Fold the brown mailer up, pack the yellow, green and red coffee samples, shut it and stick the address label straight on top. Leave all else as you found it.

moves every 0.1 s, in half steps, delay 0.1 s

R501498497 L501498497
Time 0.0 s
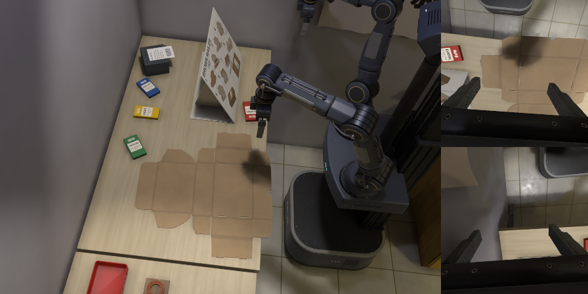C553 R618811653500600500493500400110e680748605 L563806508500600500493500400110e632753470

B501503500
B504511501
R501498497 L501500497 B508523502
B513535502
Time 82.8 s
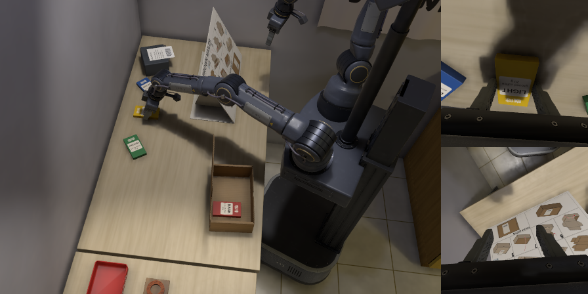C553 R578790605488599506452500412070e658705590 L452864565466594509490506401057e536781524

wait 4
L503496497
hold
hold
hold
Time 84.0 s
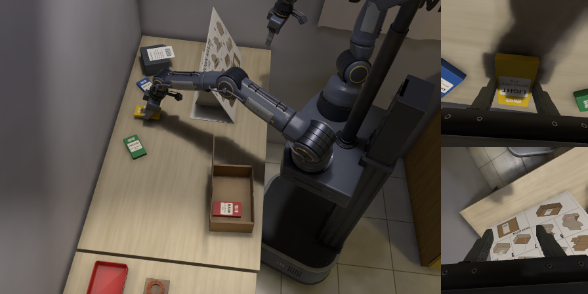C553 R578790605488599506452500412070e658705590 L456857561466593509490506401057e540762524

L581448438500500497500e543386485
L588462434497498494500e545402481
L591470434496496493500e542416478
L596476433496496490500e541426474
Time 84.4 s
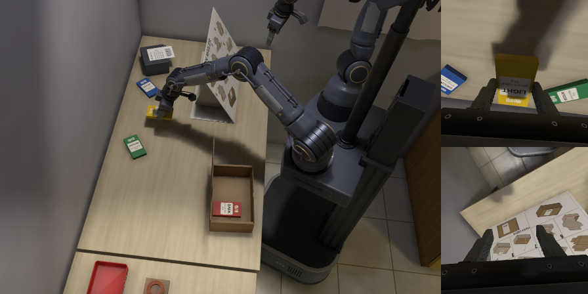C553 R578790605488599506452500412070e658705590 L473847549467594509490506401057e549740519

L597478434496496490500e543434472
L598480441496496490500
L603480450496496490500
L607482457495496488500
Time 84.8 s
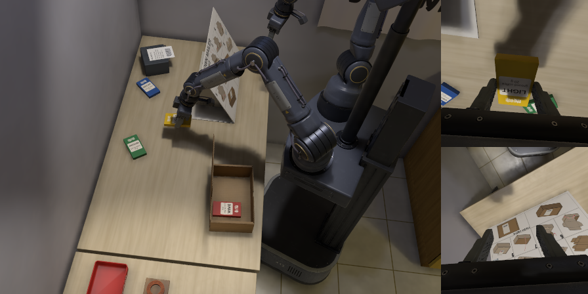C553 R578790605488599506452500412070e658705590 L493842537473596506493505400057e559726513

L611484468495496488500
L610488476495496491500
L613488479495496491500
L614488478496496490500
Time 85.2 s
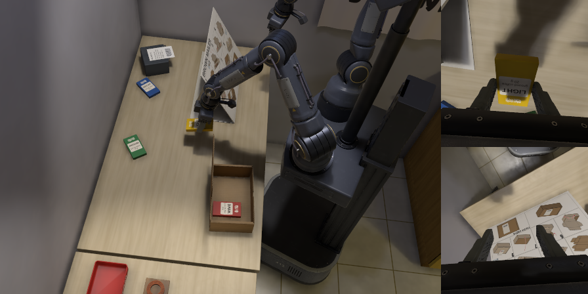C553 R578790605488599506452500412070e658705590 L515839530479598503496502400057e571717511

L608488467498496491500
L599490449497496494500
L580492428
L557494408
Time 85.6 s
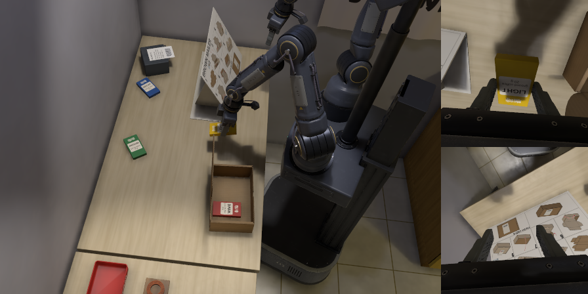C553 R578790605488599506452500412070e658705590 L536837523484599501498500400057e582710505

L538494393
L523496385
L509498387
L496502391
